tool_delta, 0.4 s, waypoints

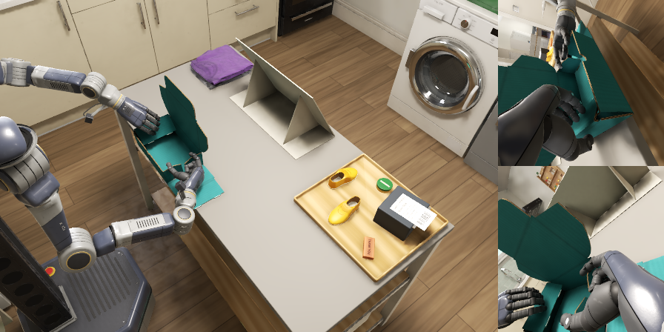R -231 1042 915, -58 4 81, 81 4 58, 47, tips 19 4 124, 17 88 126, 6 44 74, -10 40 65, -22 40 58. L -365 1045 1079, 38 85 37, -72 1 70, 33, tips 15 -24 124, 21 -76 125, 4 -69 125, -12 -67 122, -28 -69 110. Base. Camera 1111, 0 76 65, 100 0 0

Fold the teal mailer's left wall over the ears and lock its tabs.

R485501501500498504502t497500500i498502500m500500500r500500500l500500499 L500505504498500500498t500500500i500504500m500500500r500500500l500500500 B500500500
